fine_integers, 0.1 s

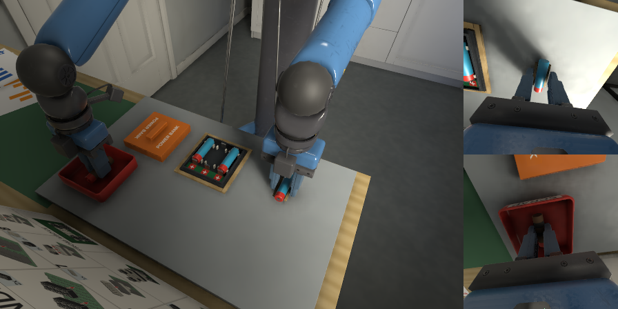R 606 -188 36, 0 0 -100, 8 100 0, 16. L 496 172 30, 0 1 -100, 8 100 1, 30. Base. Camera 850 211 501, -61 -26 -75, -39 92 0
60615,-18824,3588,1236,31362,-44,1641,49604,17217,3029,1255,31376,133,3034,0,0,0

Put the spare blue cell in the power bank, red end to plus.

60526,-18783,3327,1234,31360,-23,0,49549,17203,3074,1259,31366,135,3034,5,-5,-1
